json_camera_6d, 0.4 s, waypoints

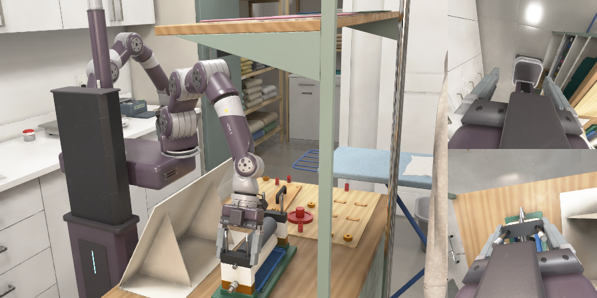R 32 263 1098, -14 99 -8, -90 -9 42, 79. L -239 -44 1995, 4 96 28, 88 10 -47, 94. Base. Camera 693, -5 -96 -28
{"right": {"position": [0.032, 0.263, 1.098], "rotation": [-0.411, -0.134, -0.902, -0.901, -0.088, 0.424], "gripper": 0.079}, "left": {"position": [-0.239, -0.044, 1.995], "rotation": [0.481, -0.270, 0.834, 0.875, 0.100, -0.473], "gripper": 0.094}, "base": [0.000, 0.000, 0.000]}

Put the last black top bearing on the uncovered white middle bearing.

{"right": {"position": [0.032, 0.263, 1.098], "rotation": [-0.413, -0.138, -0.900, -0.901, -0.082, 0.426], "gripper": 0.090}, "left": {"position": [-0.238, -0.044, 1.995], "rotation": [0.482, -0.268, 0.834, 0.875, 0.099, -0.473], "gripper": 0.094}, "base": [0.000, 0.000, 0.001]}
